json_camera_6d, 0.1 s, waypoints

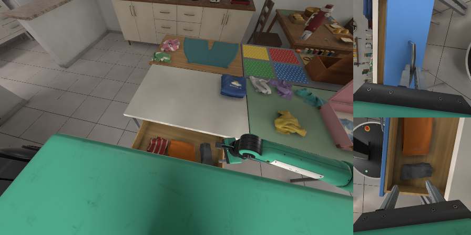R 230 192 628, -22 41 89, -7 -91 40, 67. L -32 341 713, 32 -46 83, -15 84 52, 12. Base. Head 12 58. Camera 1504, 0 -53 -85
{"right": {"position": [0.230, 0.192, 0.628], "rotation": [-0.973, -0.028, -0.228, -0.068, -0.913, 0.403], "gripper": 0.067}, "left": {"position": [-0.032, 0.341, 0.713], "rotation": [0.936, 0.288, -0.204, -0.146, 0.842, 0.519], "gripper": 0.012}, "base": [0.000, 0.000, 0.000], "head": [0.208, 1.013]}

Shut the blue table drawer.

{"right": {"position": [0.245, 0.166, 0.595], "rotation": [-0.937, -0.052, -0.345, -0.100, -0.908, 0.408], "gripper": 0.067}, "left": {"position": [-0.032, 0.341, 0.714], "rotation": [0.928, 0.307, -0.209, -0.162, 0.842, 0.515], "gripper": 0.000}, "base": [0.001, 0.000, 0.000], "head": [0.204, 1.013]}
